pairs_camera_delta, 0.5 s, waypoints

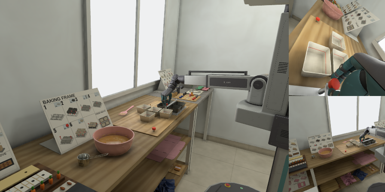R 186 66 1677, -4 97 25, -81 11 -58, 18, tips 15 31 122, 24 64 123, 6 64 123, -9 30 74, -17 31 65. Base. Camera 570, 4 -97 -25

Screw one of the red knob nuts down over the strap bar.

position x=+1 y=+0 z=-1 rotation rx=-1.7 ry=+42.6 rz=+10.8 grip=-15 thumb thumb_x=+2 thumb_y=+19 thumb_z=-7 index index_x=-2 index_y=-12 index_z=-2 middle middle_x=+0 middle_y=-11 middle_z=-4 ring ring_x=+0 ring_y=-2 ring_z=-7 little little_x=+0 little_y=-1 little_z=-6 | base forward=+0 left=+0 turn_left=+0.0
